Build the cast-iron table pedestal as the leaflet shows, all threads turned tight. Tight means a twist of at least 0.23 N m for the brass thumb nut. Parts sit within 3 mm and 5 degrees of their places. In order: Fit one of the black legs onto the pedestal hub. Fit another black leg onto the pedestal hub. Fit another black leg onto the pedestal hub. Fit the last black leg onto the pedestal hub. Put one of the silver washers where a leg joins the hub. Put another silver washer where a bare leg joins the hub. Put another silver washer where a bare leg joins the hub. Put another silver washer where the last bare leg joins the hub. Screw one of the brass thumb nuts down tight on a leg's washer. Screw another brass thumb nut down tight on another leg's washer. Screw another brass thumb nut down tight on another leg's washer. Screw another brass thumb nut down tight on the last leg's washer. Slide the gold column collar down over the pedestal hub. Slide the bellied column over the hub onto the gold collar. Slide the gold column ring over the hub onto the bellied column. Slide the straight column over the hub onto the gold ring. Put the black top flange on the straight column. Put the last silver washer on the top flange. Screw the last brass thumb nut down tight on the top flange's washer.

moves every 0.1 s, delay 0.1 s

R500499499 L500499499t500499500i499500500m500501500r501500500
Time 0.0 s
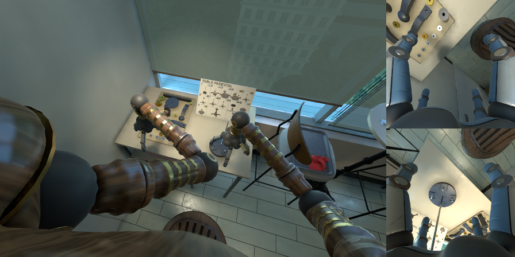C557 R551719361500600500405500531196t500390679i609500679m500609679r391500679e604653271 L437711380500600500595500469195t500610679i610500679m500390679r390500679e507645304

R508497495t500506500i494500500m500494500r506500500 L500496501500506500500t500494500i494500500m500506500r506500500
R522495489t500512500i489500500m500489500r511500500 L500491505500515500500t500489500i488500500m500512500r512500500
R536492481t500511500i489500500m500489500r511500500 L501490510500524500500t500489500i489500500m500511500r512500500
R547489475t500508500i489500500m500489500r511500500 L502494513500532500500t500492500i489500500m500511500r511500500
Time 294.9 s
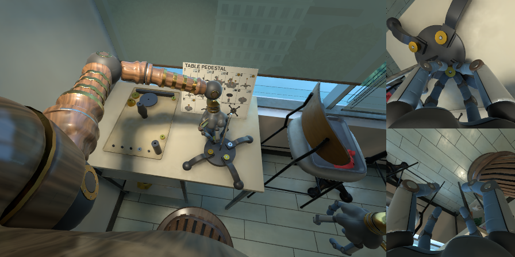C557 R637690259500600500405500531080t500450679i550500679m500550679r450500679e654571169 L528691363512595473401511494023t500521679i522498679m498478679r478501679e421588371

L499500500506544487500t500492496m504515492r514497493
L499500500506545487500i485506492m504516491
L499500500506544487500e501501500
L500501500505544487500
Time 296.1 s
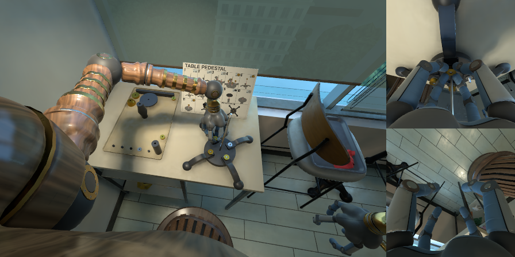C557 R637690259500600500405500531080t500450679i550500679m500550679r450500679e654571169 L527691364511596473549518585022t500521679i519499677m499479678r478498679e421589371

L500501499505543487500
L500502499504531490500e501502500
Li491502496m503513493
hold
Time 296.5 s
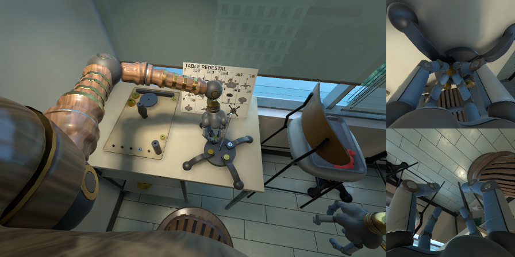C557 R637690259500600500405500531080t500450679i550500679m500550679r450500679e654571169 L527691364512595473587504549022t500522679i519501677m499480678r479498679e421589371

L500502499500500499500t500490495r513500493
hold
Lt500491495i492501497m503511494r512501494
Lt500496498i496501499m501505498r506500498
Lt500501500i500501500m500499500r500499500
Lt500501500i501500500r499500500
Lt500502500i502500500m500499500r499500500
Lt500502500i502500500m500499500r498500500
Lt500503500i503500500m500497500r497500500
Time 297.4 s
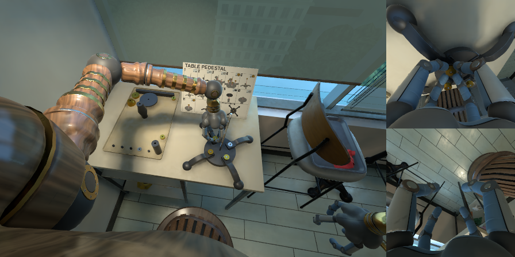C557 R637690259500600500405500531080t500450679i550500679m500550679r450500679e654571169 L528691364512595472587503549026t500523680i521501678m499477678r477498679e421589371

L499500499500500500500m500497499r497500499
Lr498500499
Lm501500500r499501499
Li501500500m501500501r500502500
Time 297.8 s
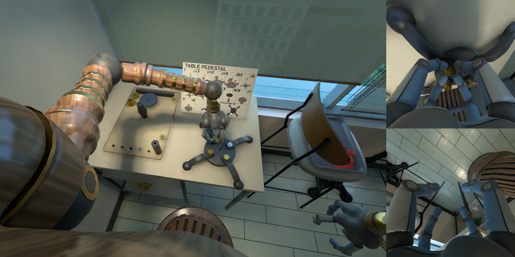C557 R637690259500600500405500531080t500450679i550500679m500550679r450500679e654571168 L528691363512595472587503549032t500526680i524501678m499475677r474498678e421589370

L498496500498487504500t500500499i502500500
L498492501496468509500i502499501
L498492501495458512500m500499500e500495501
L498496500495457512500e502494502
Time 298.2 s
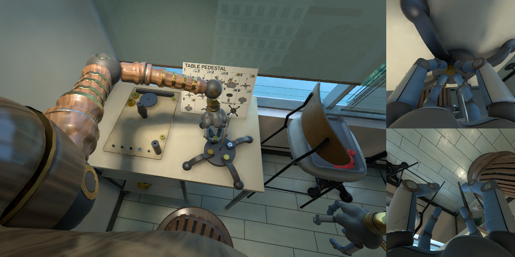C557 R637690259500600500405500531080t500450679i550500679m500550679r450500679e654571168 L527689364512595472567513573032t500526679i526500678m500475678r474499678e421589370

L499499499495457512500e502497501
L499499499494456513500
L499499500494456513500e504499501
L499500500495456512500
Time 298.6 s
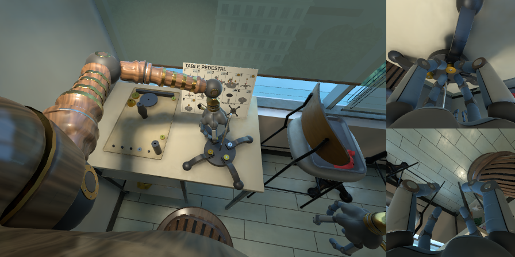C557 R637690259500600500405500531080t500450679i550500679m500550679r450500679e654571169 L527689364512595472504528596033t500526679i526500679m500474678r474499678e421588371

L499499499495456512500e502498501
L498499499494457513500
L498499499494457513500
L499500499494456512500e502498501
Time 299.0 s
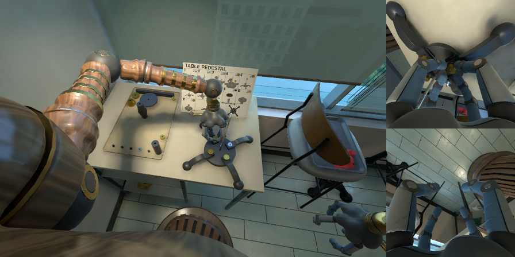C557 R637690259500600500405500531080t500450679i550500679m500550679r450500679e654571169 L527689364512595472439529574033t500526679i526500679m500474678r474499678e421586371

L499499499495456512500
L499499499495457513500
L499500499494457513500e504499501
L499500500494456512500
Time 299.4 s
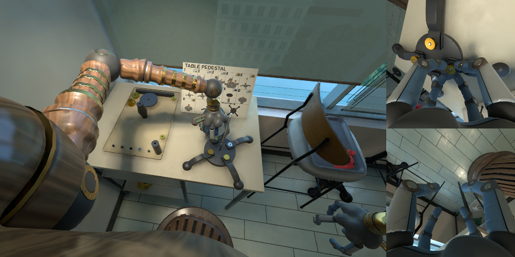C557 R637690259500600500405500531080t500450679i550500679m500550679r450500679e654571168 L527689364512595473403517516033t500526679i526500679m500474678r474499678e421586371

L499499500495456512500e502497501
L499500499494456512500
L499503498494456513500e505500501
L499506497495459512500
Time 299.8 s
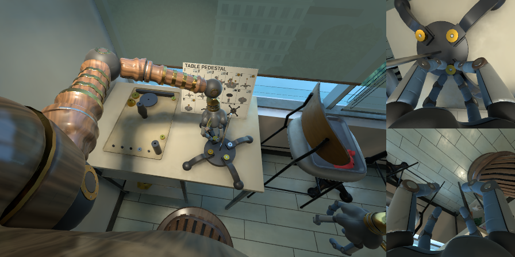C557 R637690259500600500405500531080t500450679i550500679m500550679r450500679e654571168 L527689364512595472413497450033t500526679i526500679m500474678r474499678e421585372

L500504498497474507500
L499501499499490502500
hold
hold
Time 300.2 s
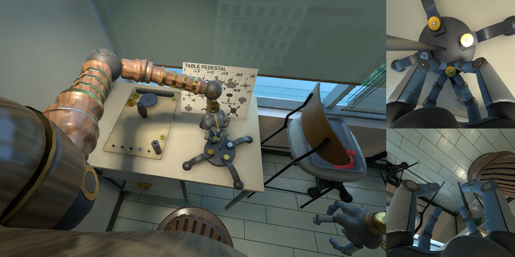C557 R637690259500600500405500531080t500450679i550500679m500550679r450500679e654571168 L527691363512595473435487425033t500526679i526500679m500474678r474499678e422585371

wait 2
L499500499t500496500i495500500m500504500r504501500
L499501499500503500500
L499501499502519495500t500496500i495500500r504500500e505500501
L499500500504536490500t500501500i500501500m500504500r500499500
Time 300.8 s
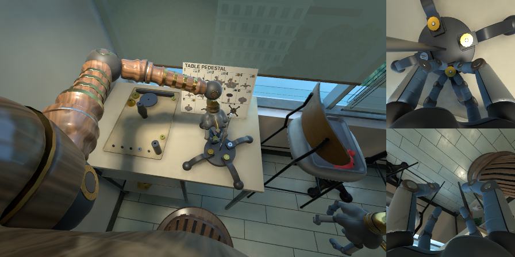C557 R637690259500600500405500531080t500450679i550500679m500550679r450500679e654571168 L528691363512595472433487427028t500523679i523500679m500476678r476500679e422586371

L498500500506543487500t500498499i497501498m500502499r503499498
L498500499506544487500t500494497i491501495m500507496r508499496e500504499
L499500499506543487500t500491496i486501493m501511494r512500494e502501500
L499500499505543487500t500492496i486501493m501512494r512500494
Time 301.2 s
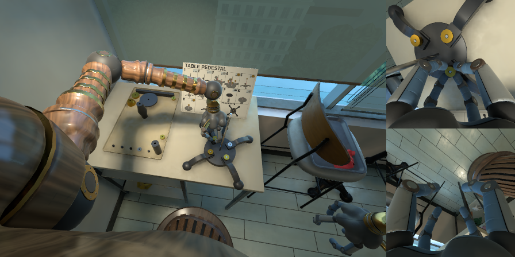C557 R637690259500600500405500531080t500450679i550500679m500550679r450500679e654571169 L527691363512595472403506478024t500522678i522499679m499478678r478500678e422587371

L499499499505544487500e502502500
L499499500506544487500i488502494m502512494r512498494
L499499500506544487500t500494497e502501500
L499499500506544487500
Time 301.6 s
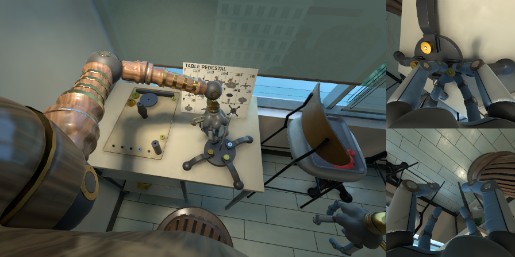C557 R637690259500600500405500531080t500450679i550500679m500550679r450500679e654571169 L527691363512595472413524544022t500520677i521498678m498478678r479501678e422587371

L499500499506544487500e501502500
L499500499506543487500
L499500499506544487500e501501500
L499500499505544487500i490504495r513498493
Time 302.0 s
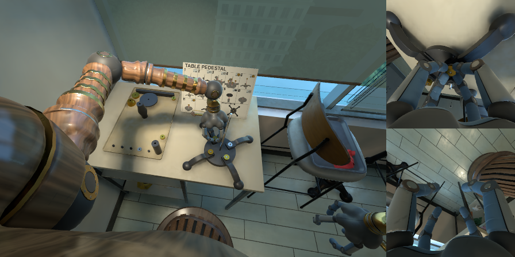C557 R637690259500600500405500531080t500450679i550500679m500550679r450500679e654571169 L527691363512595472465530589021t500520677i520498677m499479678r478500678e422588371

L499501499505544487500e501504499
L499501499506544486500
L499501499506544486500i492504497m502510495e501501500
L499501499505543487500
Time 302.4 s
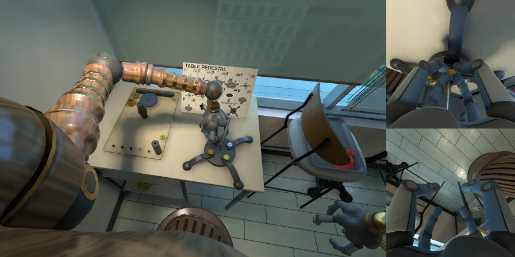C557 R637690259500600500405500531080t500450679i550500679m500550679r450500679e654571169 L527691363511595472534522591021t500521678i519498676m498480677r478500678e421589371

L499501499505543487500
L500502499505538488500e500504499
L500503499503522493500i494504498m503507496r505500498
Lt500492496i493504497m503509495r505501498
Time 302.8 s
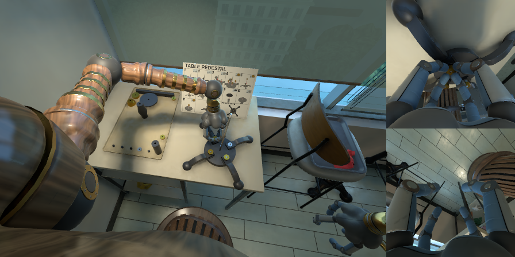C557 R637690259500600500405500531080t500450679i550500679m500550679r450500679e654571169 L527690364512595472584505554021t500521678i519498677m498480677r483498675e421589371

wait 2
Lt500495497i495503498m502506497r504501498
Lt500499500i499501500m501501500r501500500
Lt500501500i501500500m500499500r499500500
Lt500501500i502500500m500499500r498500500
Lt500502500i502500500m500498500r497500501
L499502498t500503500i502500500m500498500r496500501
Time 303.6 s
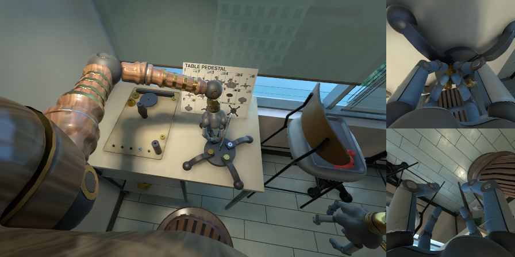C557 R637690259500600500405500531080t500450679i550500679m500550679r450500679e654571169 L528691364512595472588504548024t500523679i521498677m498479677r483498675e422589371

Lt500503500i503500500m500497500r495501502
Lr494501502
Lm500499500r493501503
Lr492501503
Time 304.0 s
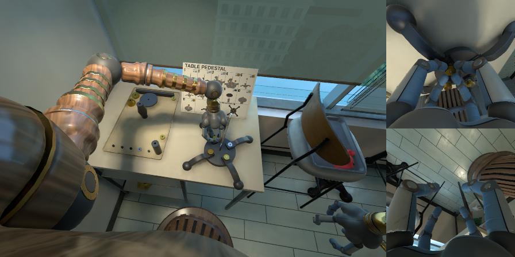C557 R637690259500600500405500531080t500450679i550500679m500550679r450500679e654571169 L527691363512595472588503548030t500526679i523498677m498476677r482498674e421589371

L499499499500494502500
L498494501498477506500t500501500i501501500m501500500r499500501e500496501
L498490501495462510500i502501501m502498501r499501501e500492502
L498492501494457512500t500502500i503501501m502497501r498501501
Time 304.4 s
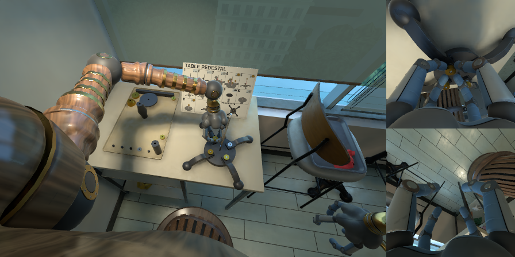C557 R637690259500600500405500531080t500450679i550500679m500550679r450500679e654571168 L527690363512595473579508561031t500526679i524499677m498476677r475499677e421588371

L498497500494457513500i503501501m501497501r498501501
L499500499494456513500i502501501e503499501
L499500499495456513500m500499501r498500501
L499499500495457513500i501500501
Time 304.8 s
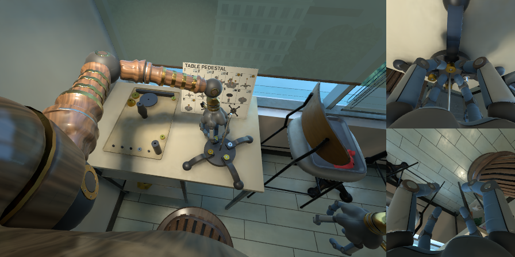C557 R637690259500600500405500531080t500450679i550500679m500550679r450500679e654571168 L527688364512595472521525594036t500528679i527500678m500473678r473500678e421586371

L499499499495457512500e503498501
L499499499495456512500
L498500499494456513500e503498501
L498500499494456513500
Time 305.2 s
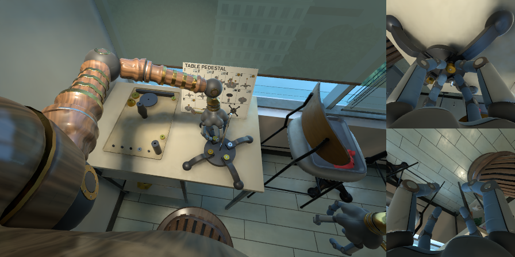C557 R637690259500600500405500531080t500450679i550500679m500550679r450500679e654571168 L527688364512595473454530583036t500528679i528500679m500472679r472500678e421585371

L499499500495456512500e503498501
L499499500495457512500
L499500499494457512500e504498501
L499500499494456513500
